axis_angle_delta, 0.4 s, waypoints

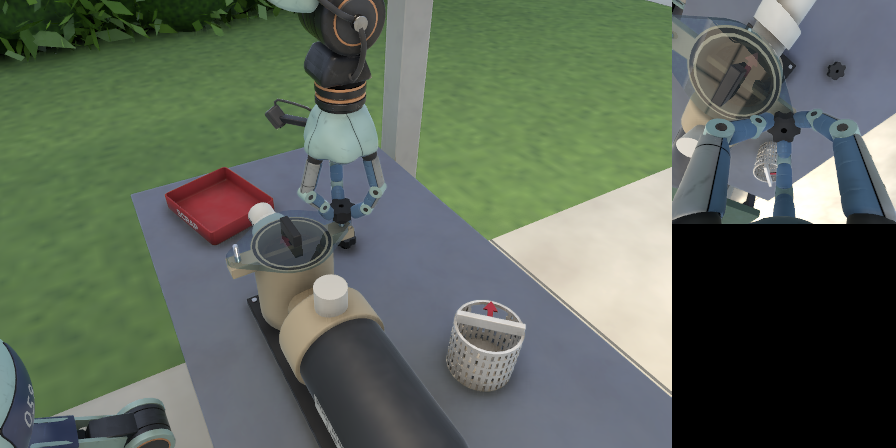R 483 -15 847, -1 0 -100, 99 17 -1, 25, tips 0 -20 145, 18 9 145, -18 11 145. Base. Camera 242 -492 1248, 34 70 -63, 89 -45 -2

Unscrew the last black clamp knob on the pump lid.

position: 0.1 -0.1 0.2; rotation: 0.01 0.00 1.00 55.0; gripper: 1.0; thumb: 0.0 3.1 -2.1; index: -3.9 -2.1 -3.4; middle: 3.8 -2.2 -3.2
base: 0.0 0.0 0.0
